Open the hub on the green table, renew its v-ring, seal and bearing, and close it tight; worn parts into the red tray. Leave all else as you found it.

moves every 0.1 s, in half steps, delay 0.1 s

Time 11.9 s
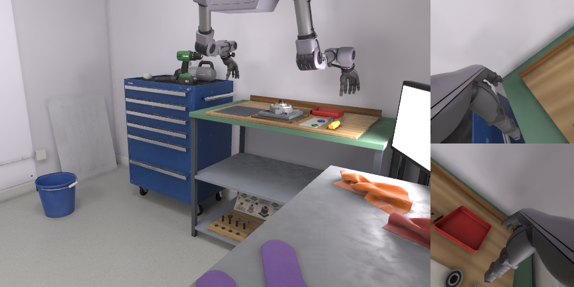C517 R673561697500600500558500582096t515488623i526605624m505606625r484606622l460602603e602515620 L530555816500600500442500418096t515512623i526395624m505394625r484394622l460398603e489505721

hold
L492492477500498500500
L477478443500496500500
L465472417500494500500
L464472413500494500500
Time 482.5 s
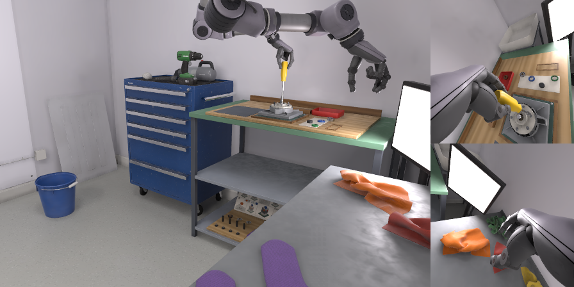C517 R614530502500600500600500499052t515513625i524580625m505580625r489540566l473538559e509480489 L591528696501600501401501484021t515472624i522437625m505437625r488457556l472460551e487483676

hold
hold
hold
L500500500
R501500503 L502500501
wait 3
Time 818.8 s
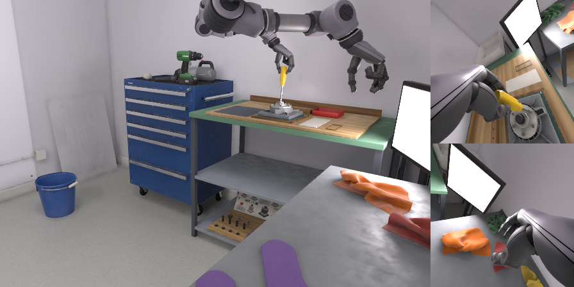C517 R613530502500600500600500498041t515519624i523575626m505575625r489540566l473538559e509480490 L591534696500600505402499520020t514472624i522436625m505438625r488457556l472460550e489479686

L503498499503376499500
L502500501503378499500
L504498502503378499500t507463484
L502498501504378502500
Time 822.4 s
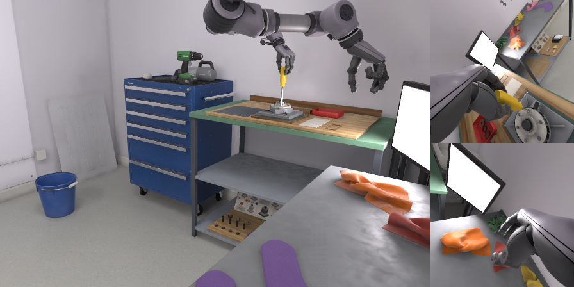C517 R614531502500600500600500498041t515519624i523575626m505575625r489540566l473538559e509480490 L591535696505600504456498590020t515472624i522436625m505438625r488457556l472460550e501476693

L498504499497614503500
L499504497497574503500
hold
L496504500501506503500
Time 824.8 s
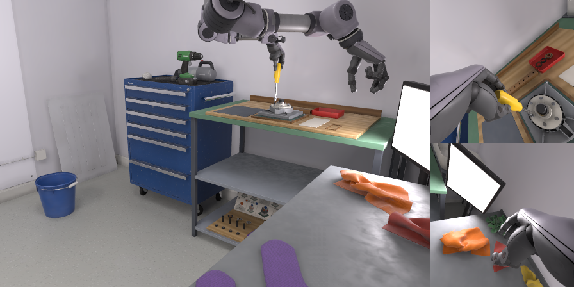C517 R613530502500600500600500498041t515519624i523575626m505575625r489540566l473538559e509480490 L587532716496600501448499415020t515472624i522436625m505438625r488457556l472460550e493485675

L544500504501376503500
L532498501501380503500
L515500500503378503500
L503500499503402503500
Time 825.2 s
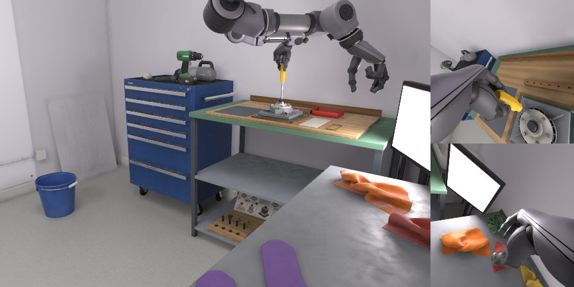C517 R614530502500600500600500498041t515519624i523575626m505575625r489540566l473538559e509480490 L594533718497600497534498406020t515472624i522436625m505438625r488457556l472460550e525488664

L501498498503450503500
hold
hold
hold
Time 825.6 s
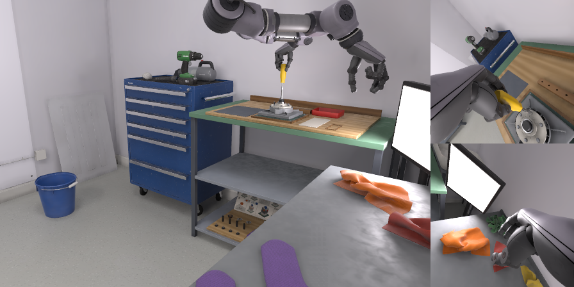C517 R613530502500600500600500498041t515519624i523575626m505575625r489540566l473538559e509480490 L594533717496600497563500422020t515472624i522436625m505438625r488457556l472460550e537483665

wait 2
L499502502
L501504503
L499506502
L500506500498508499500
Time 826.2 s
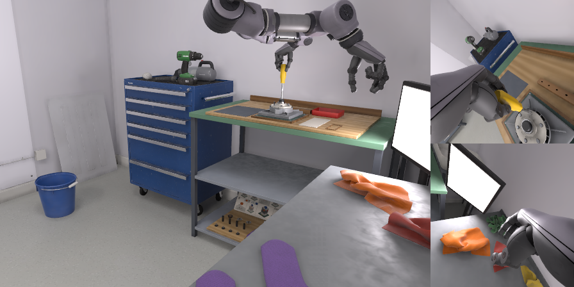C517 R613530502500600500600500498041t515519624i523575626m505575625r489540566l473538559e509480490 L594533718496600497563500422020t515472624i522436625m505438625r488457556l472460550e538483665

L499506497498548499500
L499506497498594499500
L496506494500620500500
L498506495500622500500
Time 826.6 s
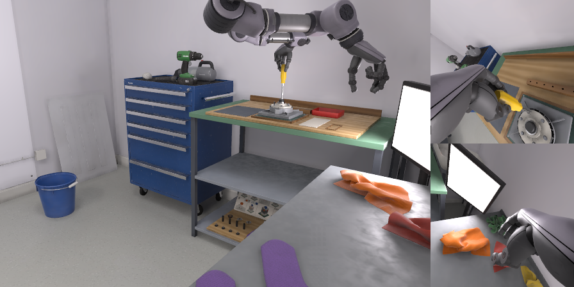C517 R614530502500600500600500498041t515519624i523575626m505575625r489540566l473538559e509480490 L594533718495600498523499403020t515472624i522436625m505438625r488457556l472460550e529487664

L498506495500624500500
L497506497498622499500
L495506496498624499500
L495506496499624497500
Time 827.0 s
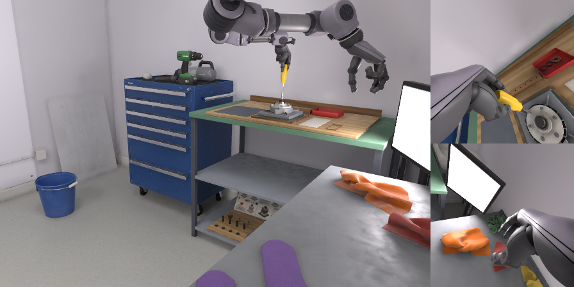C517 R614530502500600500600500498041t515519624i523575626m505575625r489540566l473538559e509480490 L595534717495600503438499422020t515472624i522436625m505438625r488457556l472460550e506488670

L494506495499620497500
L493506497498616499500
L494506499497612501500t504463484
L496506500496610500500
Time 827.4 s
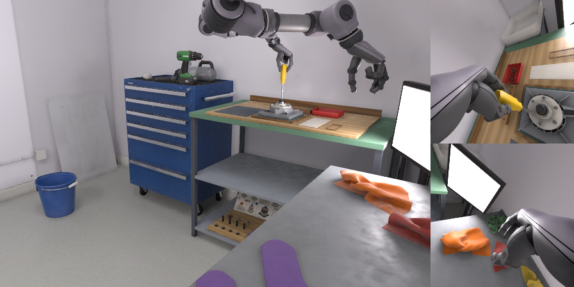C517 R614530502500600500600500498041t515519624i523575626m505575625r489540566l473538559e509480490 L594534717499600507400499497020t515472624i522436625m505438625r488457556l472460550e493478689

L496506500496608500500
L494506499497610501500
L494506499497612501500
L496506500497618501500
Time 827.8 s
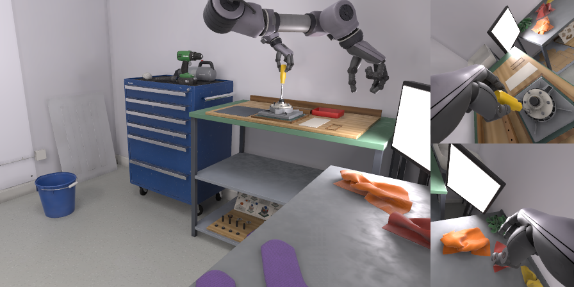C517 R614530502500600500600500498041t515519624i523575626m505575625r489540566l473538559e509480490 L594534717503600505428499569020t514472624i522436625m505438625r488457556l472460550e502469701

L497506501497622501500
L496506498499626502500
L497504497498602504500
L498504495498554504500
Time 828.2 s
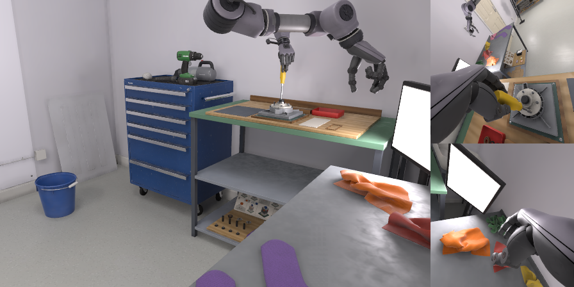C517 R614530502500600500600500498041t515519624i523575626m505575625r489540566l473538559e509480490 L594534717507600500506500600020t514472624i522436625m505438625r488457556l472460550e530469697

hold
Lt507463484
L498504499501500503500
hold
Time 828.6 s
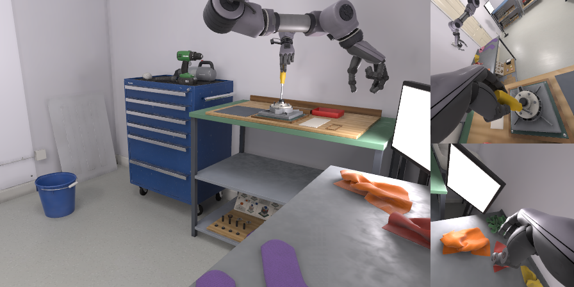C517 R614530502500600500600500498041t515519624i523575626m505575625r489540566l473538559e509480490 L594534717506600499520500598020t514472624i522436625m505438625r488457556l472460550e539467694

hold
L498500499
L498494499500492500500
L500494500502450501500
L500498500502404501500
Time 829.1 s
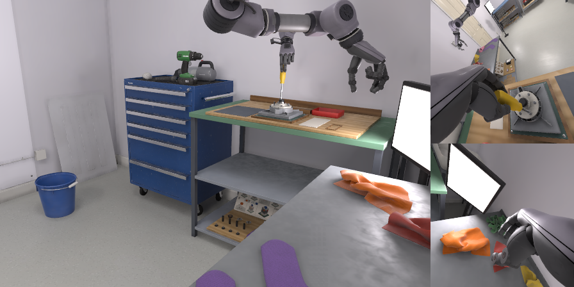C517 R614530502500600500600500498041t515519624i523575626m505575625r489540566l473538559e509480490 L594534717505600499518500598020t514472624i522436625m505438625r488457556l472460550e538468694

L498500499500380500500
L499498497499376497500
L502498496499382497500
L502500496499388497500
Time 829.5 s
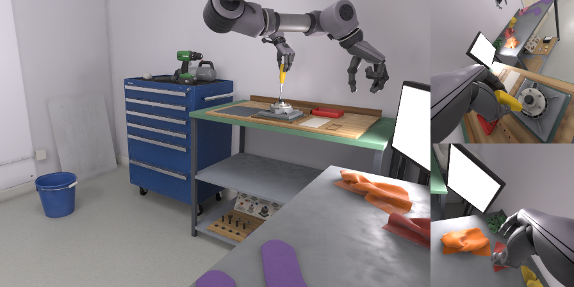C517 R613530502500600500600500498041t515519624i523575626m505575625r489540566l473538559e509480490 L594533717502600505444498583020t514472624i522436625m505438625r488457556l472460550e511469701

L503498497500390496500
L503498497500392496500
L503498497502392496500
L504500500502386496500
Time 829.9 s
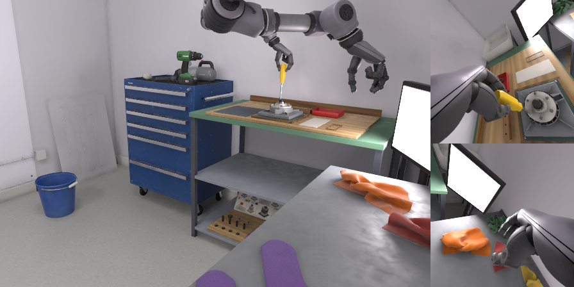C517 R613530502500600500600500498041t515519624i523575626m505575625r489540566l473538559e509480490 L594533717499600505402498517020t514472624i522436625m505438625r488457556l472460550e494472697

L503500499503382499500
L504498502503380499500
L504498502503378499500
L503498503504376502500
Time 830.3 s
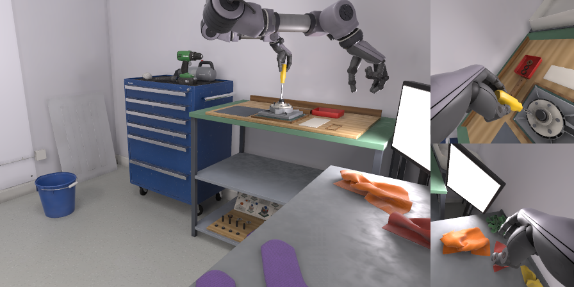C517 R613530502500600500600500498041t515519624i523575626m505575625r489540566l473538559e509480490 L594533717496600502421499438020t514472624i522436625m505438625r488457556l472460550e498485678

L502498501504378502500
L502498501504376502500
L499500502501378503500
L501498503501378503500t508463484
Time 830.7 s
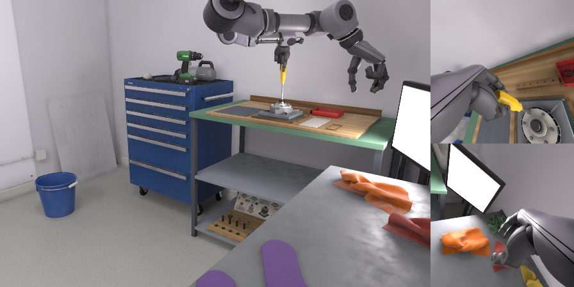C517 R613530502500600500600500498041t515519624i523575626m505575625r489540566l473538559e509480490 L594533717496600499500499400020t514472624i522436625m505438625r488457556l472460550e519489664

L501496503501398503500
L500494500501448503500
hold
hold
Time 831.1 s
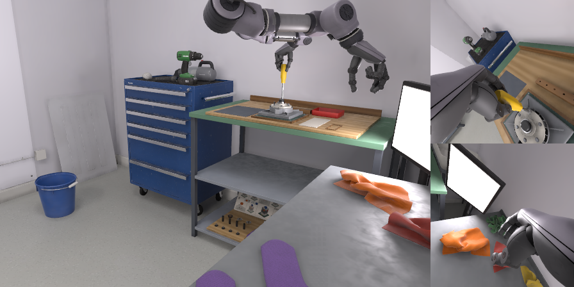C517 R614530502500600500600500498041t515519624i523575626m505575625r489540566l473538559e509480490 L594533718497600497562499422020t517472624i522436625m505439625r488457556l472460550e537483665

L503498499501500503500t504463484m500512495
hold
L500500500
L499502502
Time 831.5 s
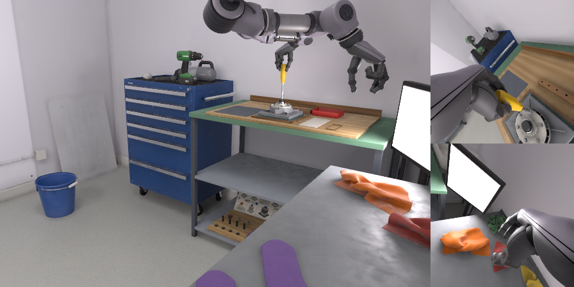C517 R614530502500600500600500498041t515519624i523575626m505575625r489540566l473538559e509480490 L594533718496600497563500422020t516472624i522436625m505439625r488457556l472460550e538483665

L499504502498500499500
L500504500
L498506499
L498506499500524500500
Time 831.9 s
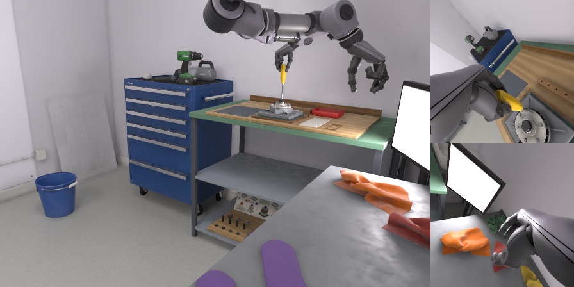C517 R613530502500600500600500498041t515519624i523575626m505575625r489540566l473538559e509480490 L594534718496600496563499422020t516472624i522436625m505439625r488457556l472460550e538483665

L499506497499570502500
L498506495499606502500
L498506495500620500500
L497506497498624499500
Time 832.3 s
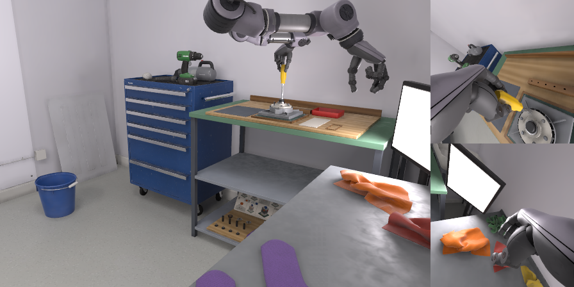C517 R614530502500600500600500498041t515519624i523575626m505575625r489540566l473538559e509480490 L594534718494600498525500403020t516472624i522436625m505439625r488457556l472460550e527487663

L497506497498622499500
L497506497498624499500
L496506494498624499500t504463484m500513494
L496506494499622497500
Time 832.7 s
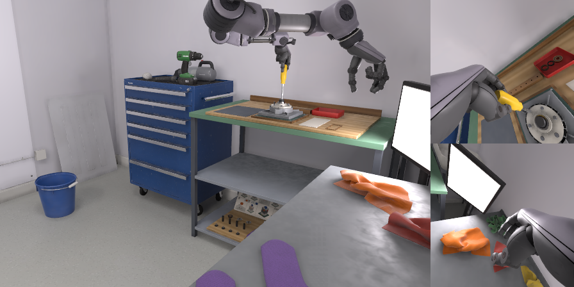C517 R614530502500600500600500498041t515519624i523575626m505575625r489540566l473538559e509480490 L595534717494600503440499420020t516472624i522436625m505439625r488457556l472460550e504488671

L495506496498618499500
L495506498498616499500
L494506499496610498500
L494506499497608501500
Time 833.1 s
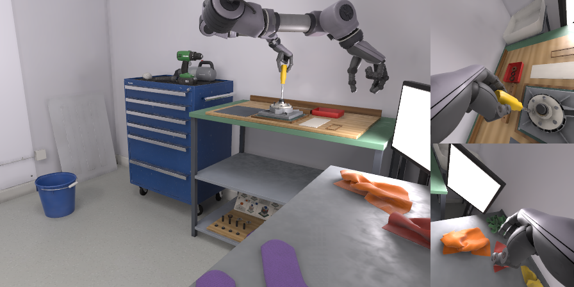C517 R614530502500600500600500498041t515519624i523575626m505575625r489540566l473538559e509480490 L595534717498600507400499495020t515472624i522436625m505439625r488457556l472460550e494477690

L494506499497608501500
L496506500497612501500
L495506502497616501500
L496506500497622501500
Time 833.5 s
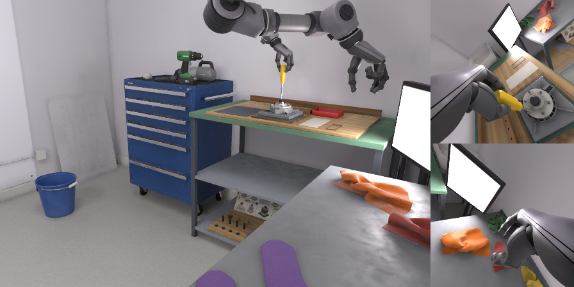C517 R614530502500600500600500498041t515519624i523575626m505575625r489540566l473538559e509480490 L594534717503600506426498567020t515472624i522436625m505439625r488457556l472460550e504470701

L496506498497624503500
L496506498498620504500
L498500495498584504500
L498494495
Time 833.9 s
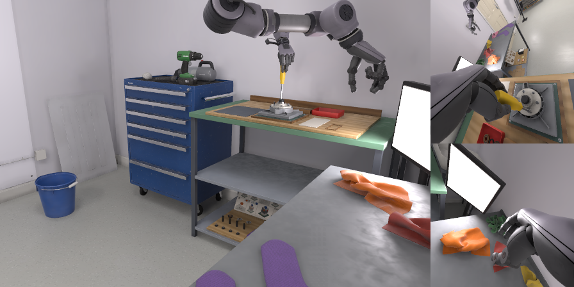C517 R614530502500600500600500498041t515519624i523575626m505575625r489540566l473538559e509480490 L594534718507600501504499600020t515472624i522436625m505439625r488457556l472460550e532469696

L497494501501468503500
L501496503502414501500
L498500499502384501500
L502500496498380499500
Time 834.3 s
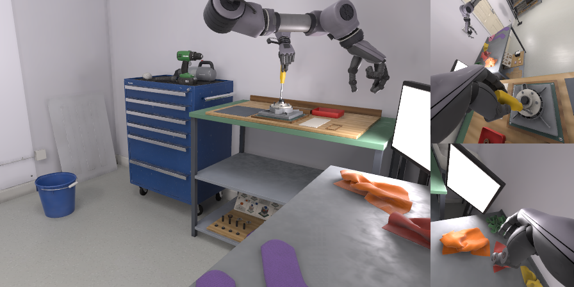C517 R614530502500600500600500498041t515519624i523575626m505575625r489540566l473538559e509480490 L594534718506600502489498599020t515472624i522436625m505438625r488457556l472460550e527469698

L502498495497382497500
L502498496499384497500
L502498496499390497500
L503498497500392496500
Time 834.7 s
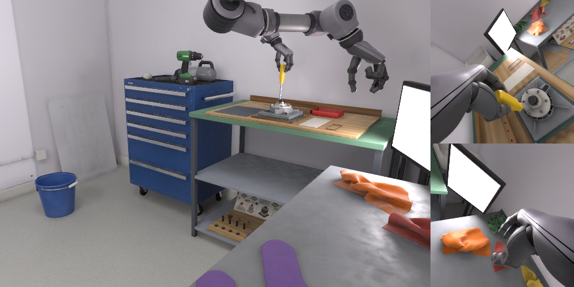C517 R613530502500600500600500498041t515519624i523575626m505575625r489540566l473538559e509480490 L594534717501600506418497557020t515472624i522436625m505438625r488457556l472460550e501470701

L503498497502390496500
L505498498502390496500
L504498500501384498500
L504498502503382499500
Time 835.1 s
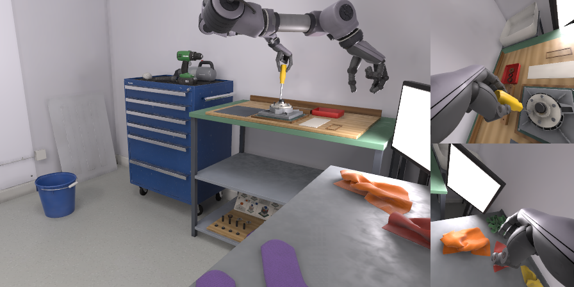C517 R613530502500600500600500498041t515519624i523575626m505575625r489540566l473538559e509480490 L594534717497600505402498480020t515472624i522436625m505438625r488457556l472460550e493478689

L504498502504378500500
L502498501502378501500
L502498501502378501500
L503498503504376502500
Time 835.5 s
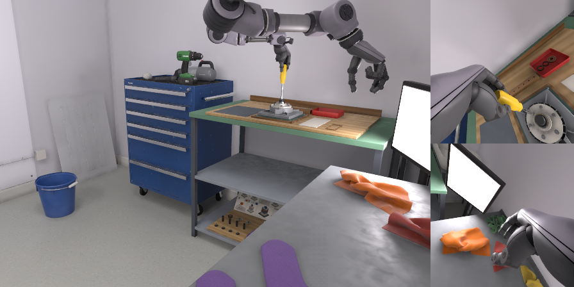C517 R613530502500600500600500498041t515519624i523575626m505575625r489540566l473538559e509480490 L594534717495600501452498412020t515472624i522436625m505438625r488457556l472460550e506488670

L502498501504376502500
L502498501501378503500
L499496502501390503500
L499494502501438503500
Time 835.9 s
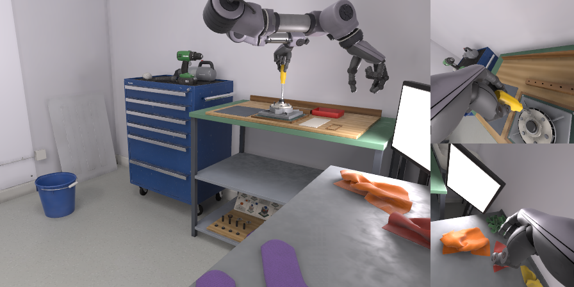C517 R613530502500600500600500498041t515519624i523575626m505575625r489540566l473538559e509480490 L594534718496600496539498408020t515472624i522436625m505438625r488457556l472460550e530486664

L498498499501480503500
hold
hold
hold
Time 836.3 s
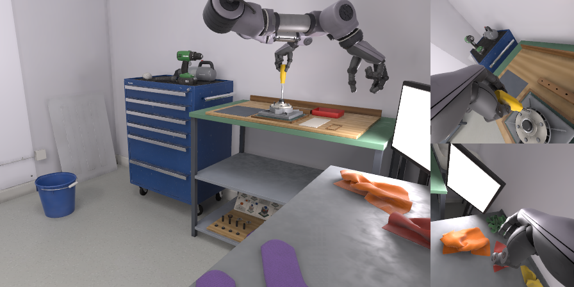C517 R613530502500600500600500498041t515519624i523575626m505575625r489540566l473538559e509480490 L594533718496600496563499422020t515472624i522436625m505438625r488457556l472460550e538483665

hold
L502502501
L502504501499500502500
L500506500
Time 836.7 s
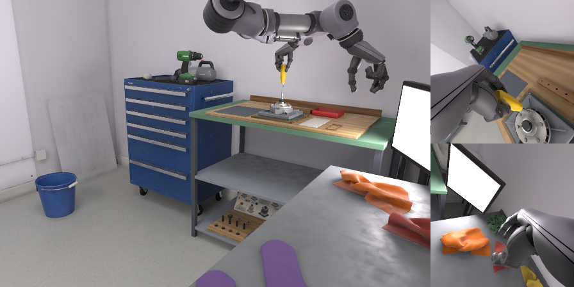C517 R613530502500600500600500498041t515519624i523575626m505575625r489540566l473538559e509480490 L594534718495600496563500422020t515472624i522436625m505438625r488457556l472460550e538483665

L498506499500508500500
L499506497500548500500
L500506496500594500500
L498506495500618500500
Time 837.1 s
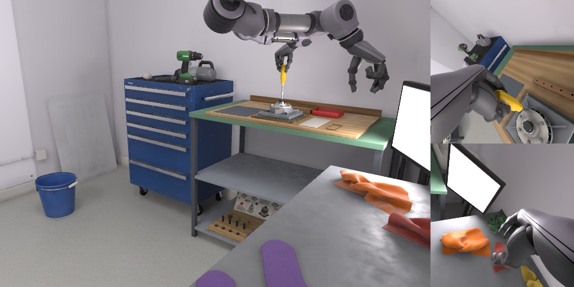C517 R614530502500600500600500498041t515519624i523575626m505575625r489540566l473538559e509480490 L595534718494600497543500409020t515472624i522436625m505438625r488457556l472460550e535484664

L497506497500622500500
L497506497500622500500
L495506496499622497500
L495506496499620497500
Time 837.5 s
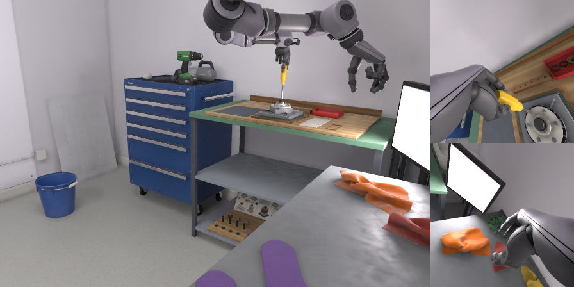C517 R614530502500600500600500498041t515519624i523575626m505575625r489540566l473538559e509480490 L595534717493600503457500410020t515472624i522436625m505438625r488457556l472460550e512489666

L495506496498624499500
L495506496498622499500
L495506498496618498500
L495506498496612498500
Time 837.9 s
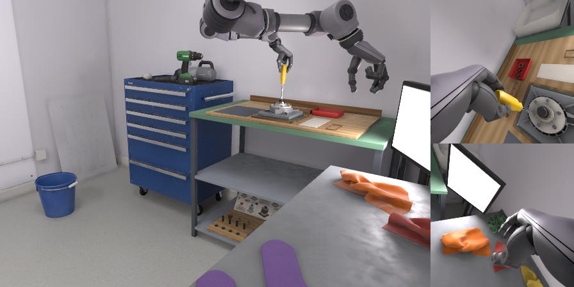C517 R614530502500600500600500498041t515519624i523575626m505575625r489540566l473538559e509480490 L595534717498600507403500477020t515472624i522436625m505438625r488457556l472460550e495482683

L496506500498608499500
L496506500497606501500
L494506499497610501500
L494506499497614501500
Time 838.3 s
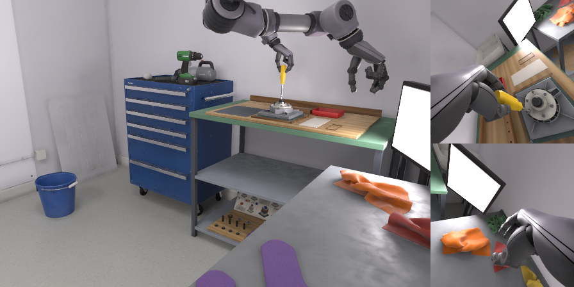C517 R614530502500600500600500498041t515519624i523575626m505575625r489540566l473538559e509480490 L594535717503600507415499553020t515472624i522436625m505438625r488457556l472460550e498471700

L496506500497618501500
L497506501497622501500
L498506499498622504500
L497504497498600504500
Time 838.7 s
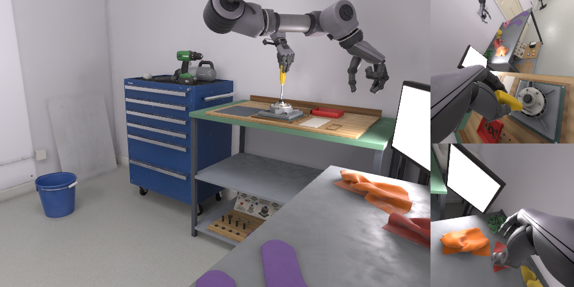C517 R614530502500600500600500498041t515519624i523575626m505575625r489540566l473538559e509480490 L594535718508600502485499599020t515472624i522436625m505438625r488457556l472460550e521470699

L499504493498554504500
hold
hold
hold
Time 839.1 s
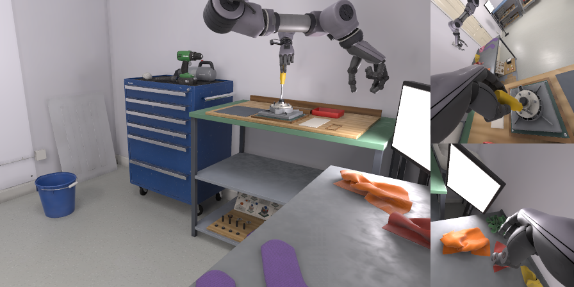C517 R614530502500600500600500498041t515519624i523575626m505575625r489540566l473538559e509480490 L594535717507600499520500598020t514472624i522436625m505438625r488457556l472460550e538468694

L498498499
L498494499499492502500
L498496499502452501500
L499498502502406501500
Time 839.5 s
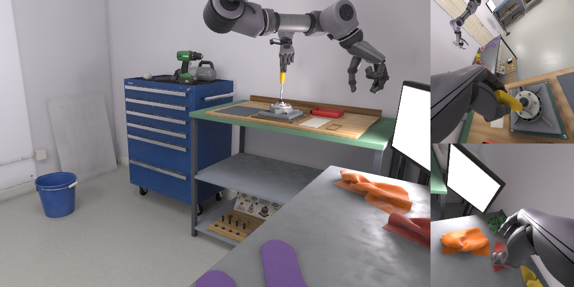C517 R614530502500600500600500498041t515519624i523575626m505575625r489540566l473538559e509480490 L594534717506600499513500599020t514472624i522436625m505438625r488457556l472460550e537468694

L498500499500384500500
L503498497499380497500
L502498495497384497500
L500498496500384496500
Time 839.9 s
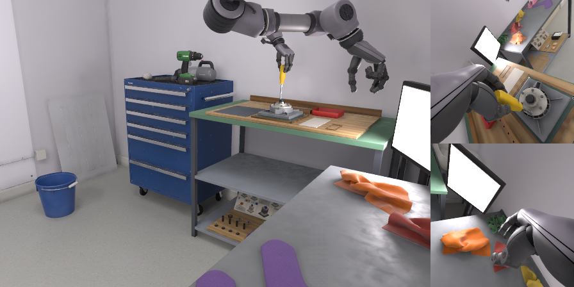C517 R614530502500600500600500498041t515519624i523575626m505575625r489540566l473538559e509480490 L594534717503600505436498577020t514472624i522436625m505438625r488457556l472460550e511470701

L503498497500390496500
L503498497500392496500
L504498500502392496500
L504498500501386498500
